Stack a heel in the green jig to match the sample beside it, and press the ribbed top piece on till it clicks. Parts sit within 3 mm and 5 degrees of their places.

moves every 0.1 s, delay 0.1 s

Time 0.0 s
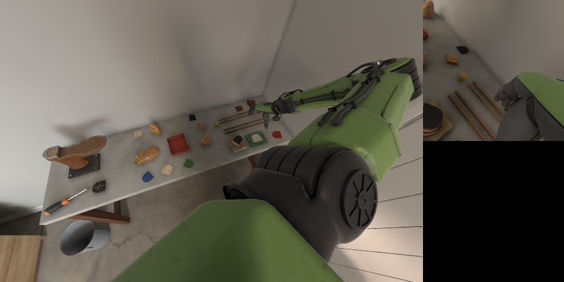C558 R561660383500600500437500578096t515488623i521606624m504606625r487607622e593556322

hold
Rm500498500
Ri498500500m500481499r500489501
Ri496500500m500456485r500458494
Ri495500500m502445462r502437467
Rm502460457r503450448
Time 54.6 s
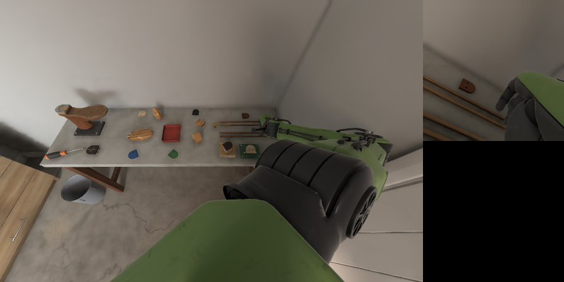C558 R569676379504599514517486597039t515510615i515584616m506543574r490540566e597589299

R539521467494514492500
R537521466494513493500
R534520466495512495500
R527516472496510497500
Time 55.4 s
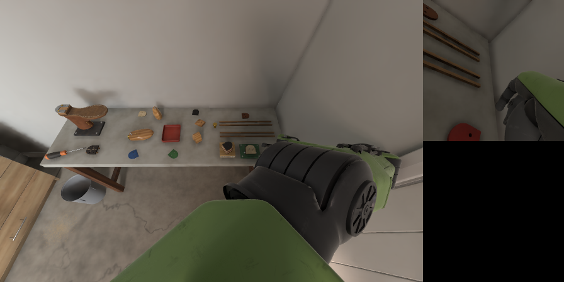C558 R594690357518598498543494590039t515510615i515584616m506543574r490540566e599591289

hold
R498502499501498504500
R498505498501495509500
R500510498501492513500
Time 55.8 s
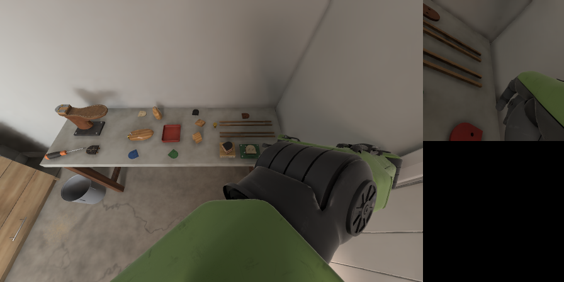C558 R593691357513599499541496591039t515510615i515584616m506543574r490540566e600590289

R500514499501491516500
R500520499501492513500
R500523499502495508500
R499521500502497504500
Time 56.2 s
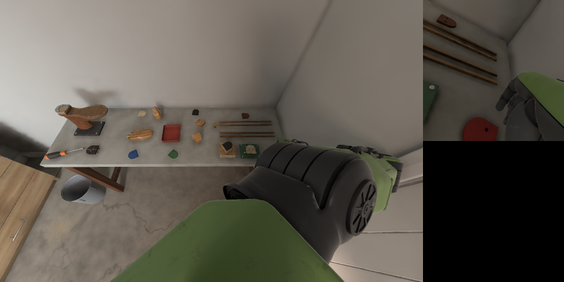C558 R592698356496600500531501595039t515510615i515584616m506543574r490540566e599592287

R499516501
R499511501
R500506500
R500502500
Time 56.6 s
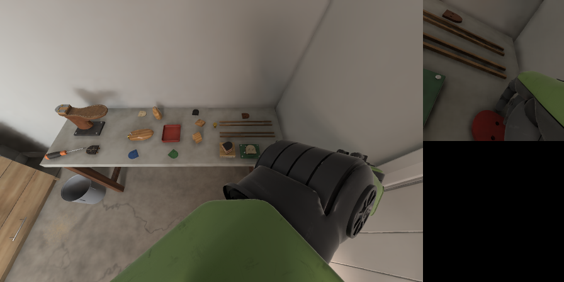C558 R592704356493600502529500596039t515510615i515584616m506543574r490540566e595600284

hold
hold
R500503500t500502496i500496494
R500506500t501505493i501495493
R500505500t501505493i501496493
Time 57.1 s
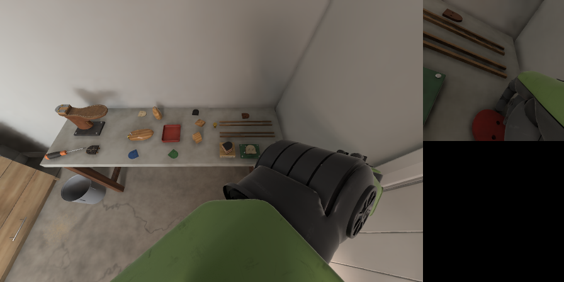C558 R592705356494600502529500596038t515510614i515583615m506543574r490540566e594601284

R500503501t501505495i501496496
R500502501t500504497i500496498
R500500500t500501500i500499500
R500497499t500503500i500496500m500500498r500500498
